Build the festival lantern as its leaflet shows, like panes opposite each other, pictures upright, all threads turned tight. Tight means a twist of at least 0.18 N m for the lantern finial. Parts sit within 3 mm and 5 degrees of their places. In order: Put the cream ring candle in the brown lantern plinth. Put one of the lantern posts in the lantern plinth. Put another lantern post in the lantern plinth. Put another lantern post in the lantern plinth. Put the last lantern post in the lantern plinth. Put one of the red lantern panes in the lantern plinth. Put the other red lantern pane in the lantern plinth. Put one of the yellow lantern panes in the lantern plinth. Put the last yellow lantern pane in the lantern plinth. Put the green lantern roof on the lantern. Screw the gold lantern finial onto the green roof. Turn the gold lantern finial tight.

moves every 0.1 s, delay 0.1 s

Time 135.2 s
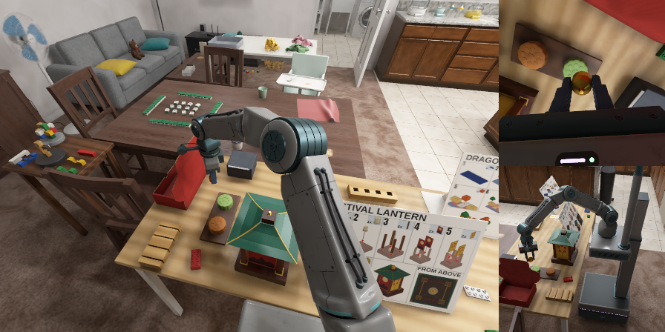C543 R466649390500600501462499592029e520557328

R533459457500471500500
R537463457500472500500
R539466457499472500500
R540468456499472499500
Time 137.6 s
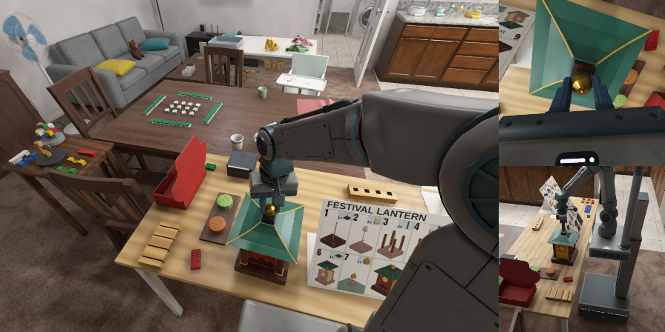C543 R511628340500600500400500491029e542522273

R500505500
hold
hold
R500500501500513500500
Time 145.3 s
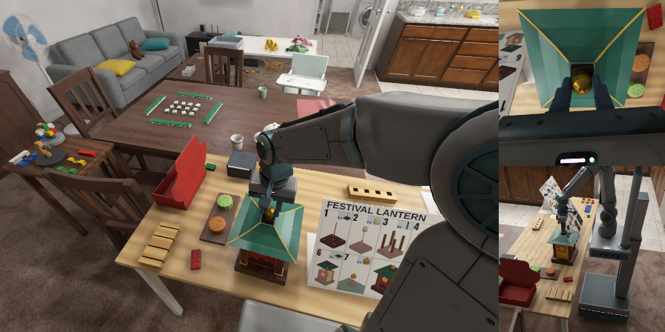C543 R511630340500600500408500540029e541522273

R500500500499561499500
R499500500500562499500
R499500500499562499500
R499500501499561499500
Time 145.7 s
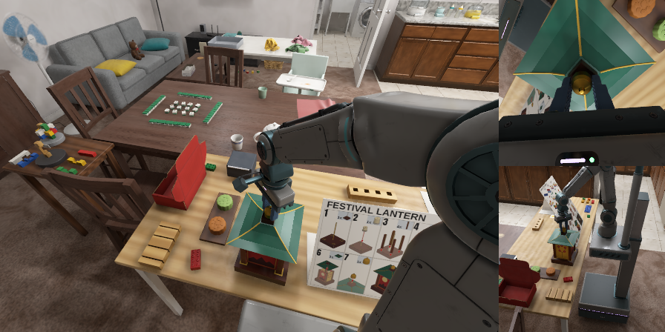C543 R511630339500600500472500596029e540522273

R499500501499561499500
R499500501499561500500
R499500501500562500500
R499500502500562500500
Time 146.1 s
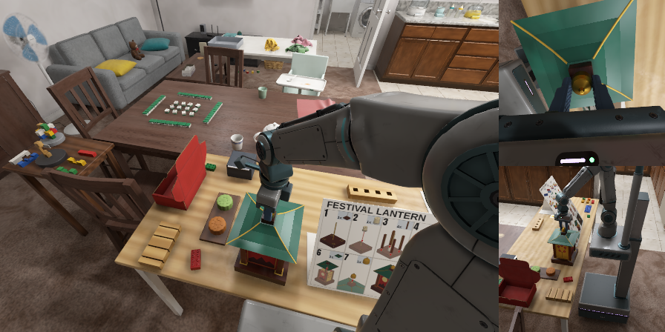C543 R512630339500600500556500583029e539522273

R499500502499561499500
R499500502499561499500
R500500502500561499500
R500501502501562499500
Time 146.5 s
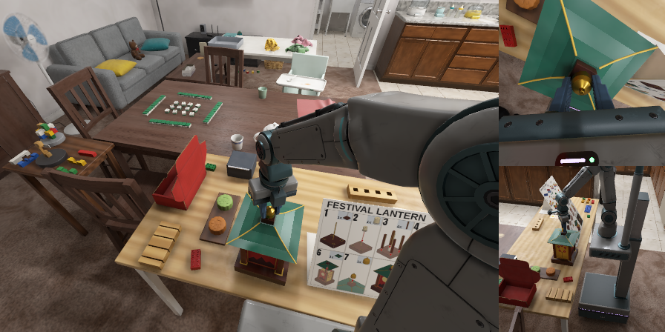C543 R511630339500600499600500509029e539522273

R500501502501562499500
R500500502500561499500
R500500502500561499500
R501500502500561499500
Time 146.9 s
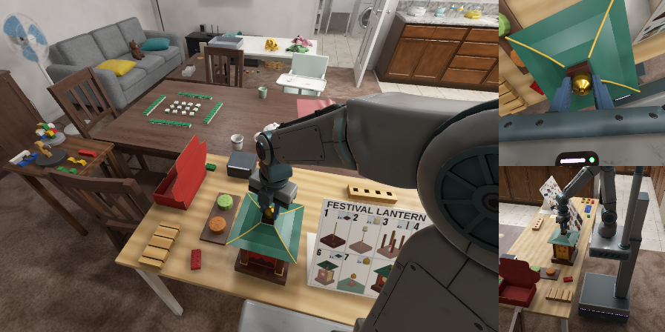C543 R511630339500600499571500429029e538522272

R501501502500562499500
R501501502499562499500
R501500501499555499500
R501500501500543499500
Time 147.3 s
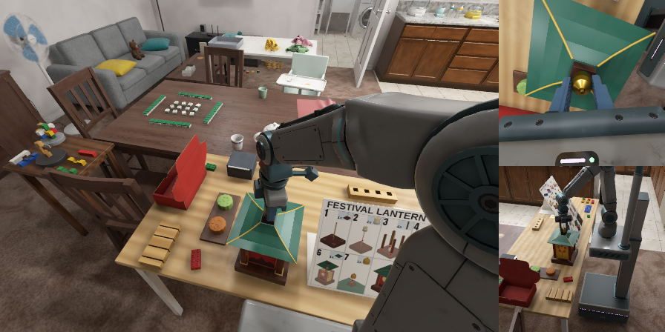C543 R511630340499600499491499400029e538522272

R501500501500528499500
hold
R501500501500503500500
hold
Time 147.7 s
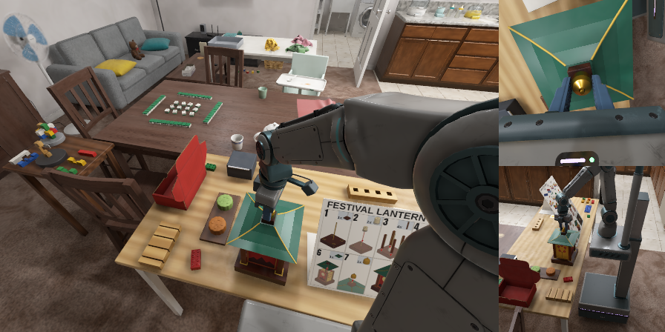C543 R511630339500600500459500409029e538522272

hold
R501500501500500500516
hold
hold
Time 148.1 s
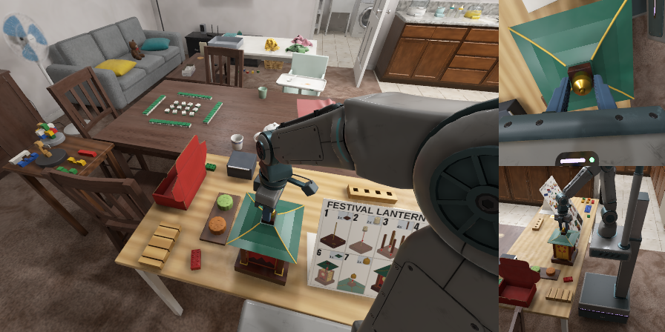C543 R511630340500600500458500409045e538522272

hold
R500500499500493500500
R500500500500481500500
R500499500500466500500
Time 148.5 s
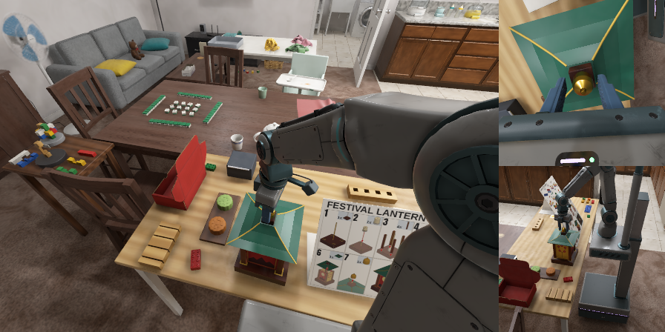C543 R511630339500600500464500407045e538522272

R500498500500451501500
R500498500500442501500
R500498500501439501500
R500499500501439501500
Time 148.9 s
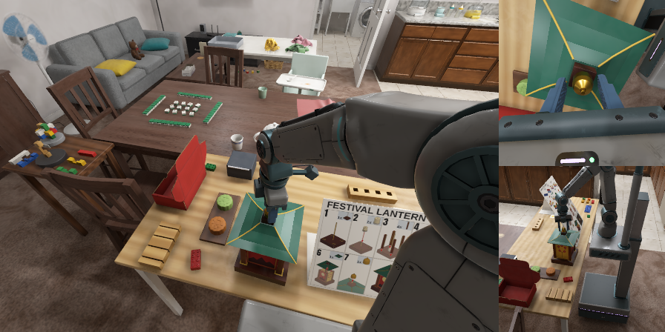C543 R511629340500600499534499406045e538522272

R500499500500439501500
R500500500500439500500
R500500500501439500500
R500500500501439501500e505500501
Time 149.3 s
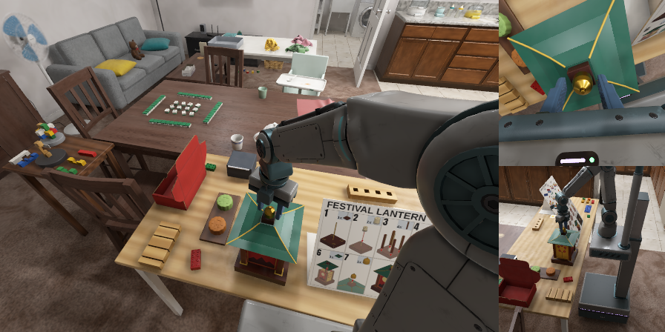C543 R511629340500600500594500466045e538522272

R501500500500438501500
R502500501500439501500
R500500500500439501500
R499499499501439500500
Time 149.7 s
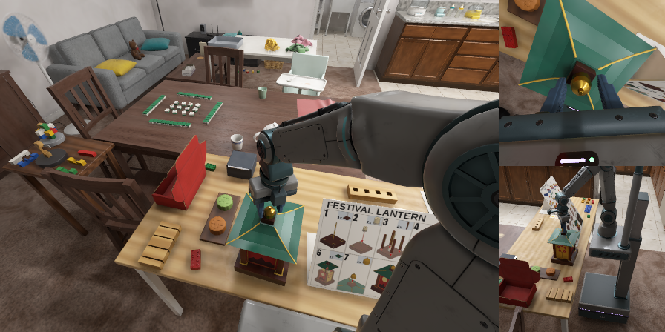C543 R512629340500600499586501551045e540522273

R500500500501438500500
R500500500500438501500
R500500500500439501500
R500500500501439501500
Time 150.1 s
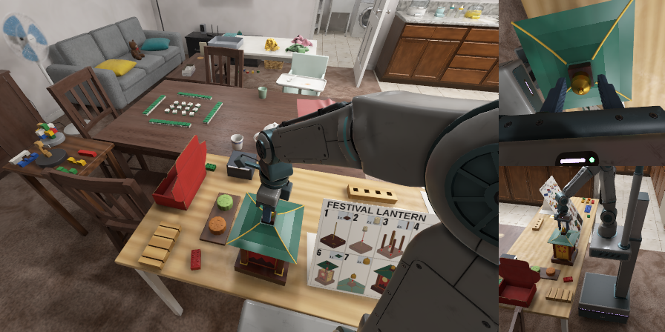C543 R511629340500600499515501599045e540522273

R500500499501439501500
R500500500501439501500
R501500500500439500500
R500501500501438500500
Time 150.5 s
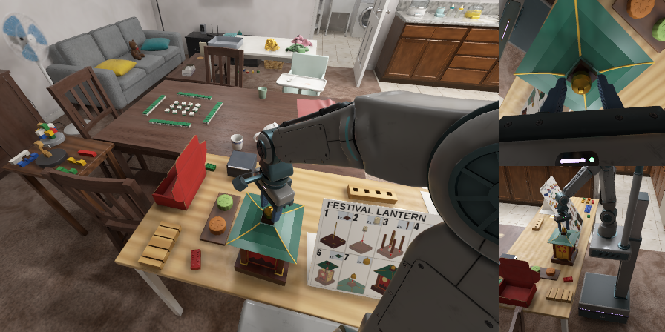C543 R511629340500600500434500575045e541522273

R500502500501439501500
R500502500500445501500
R501501500500457500500
R500500500500472500460
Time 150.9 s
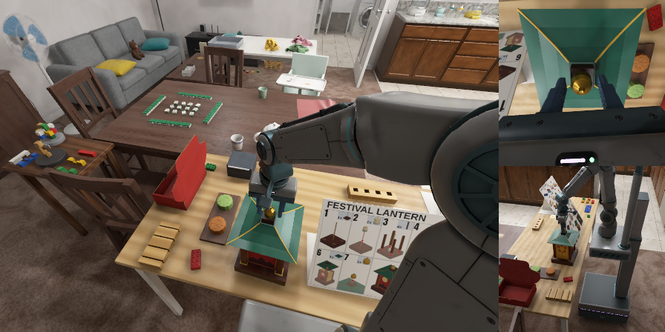C543 R511630340500600499400500503045e542522274

R500500500500488501460
R500500500500497501466
hold
R500500500500507500500
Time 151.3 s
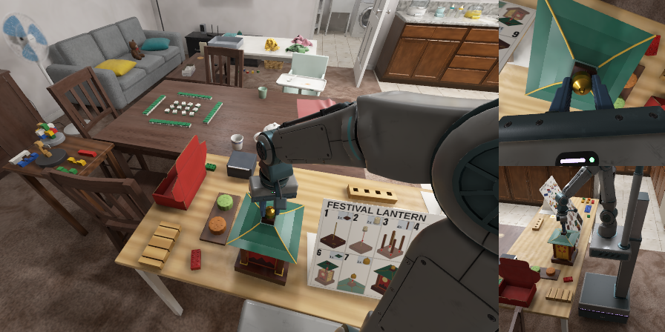C543 R511630340500600499401500485029e542522274

R500500500500519500500
R500500500500534500500
R500500500500548499500
R500500500499557499500
